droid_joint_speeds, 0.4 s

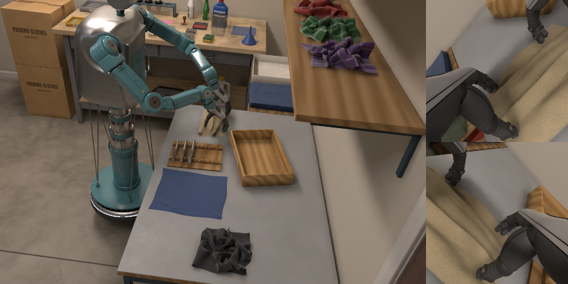R joints 46 9 -51 71 20 -73 40, 541 -70 826, -19 -1 -98, 98 7 -19, 82, tips 15 -1 124, 21 94 125, 4 98 125. L joints 63 21 -83 74 40 -62 59, 539 97 825, -20 1 -98, -98 7 20, 84, tips 15 1 124, 21 -97 125, 4 -98 125. Torso joints 364. Base. Camera 683 -1730 1960, -7 80 -59, 99 13 6

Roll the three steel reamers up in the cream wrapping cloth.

[0.09, -0.08, 0.03, -0.21, 0.10, 0.00, -0.10, 0.50, 0.000, 0.029, 0.000, 0.000, -0.028, 0.000, 0.000, -0.037, 0.001, 0.04, -0.09, 0.03, -0.21, 0.17, -0.01, -0.17, 0.50, 0.000, -0.031, 0.000, 0.000, 0.038, 0.000, 0.000, 0.038, 0.000, 0.000, 0.000, 0.000, 0.000]
